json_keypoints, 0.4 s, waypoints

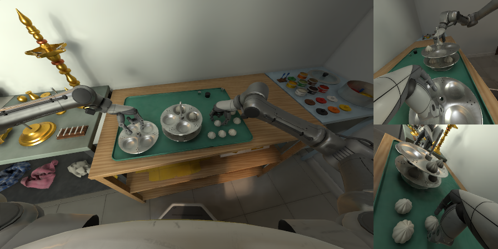R 567 -156 32, 0 0 -100, 50 87 0, 26, tips 14 21 134, 16 80 135, 7 47 80, -11 43 71. L 487 254 56, -34 -23 -91, -55 84 -1, 22, tips 14 -24 134, 16 -78 135, 7 -47 80, -11 -44 71. Camera 131 2 535, 63 1 -77, 2 -100 0
{"right": {"points": [567.7, -156.1, 152.1, 555.7, -176.0, 32.1, 578.8, -135.9, 32.1], "thumb": [13.7, 21.1, 134.1], "index": [16.5, 80.3, 135.2], "middle": [6.7, 46.9, 79.7], "ring": [-10.7, 43.3, 71.2]}, "left": {"points": [527.3, 281.2, 165.6, 475.3, 271.8, 55.8, 498.4, 236.4, 56.1], "thumb": [14.2, -23.8, 133.7], "index": [16.5, -78.0, 135.3], "middle": [6.6, -46.7, 80.1], "ring": [-10.7, -43.6, 71.3]}}

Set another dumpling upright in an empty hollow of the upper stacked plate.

{"right": {"points": [567.5, -155.5, 149.7, 558.0, -171.1, 29.7, 576.2, -139.7, 29.7], "thumb": [15.3, 28.6, 134.1], "index": [16.5, 72.8, 135.3], "middle": [6.7, 47.0, 79.9], "ring": [-11.2, 43.9, 70.7]}, "left": {"points": [527.2, 281.5, 165.6, 475.1, 272.1, 55.8, 498.4, 236.5, 56.0], "thumb": [14.5, -23.9, 133.7], "index": [16.4, -77.5, 135.3], "middle": [6.6, -46.8, 80.3], "ring": [-10.7, -43.5, 71.4]}}
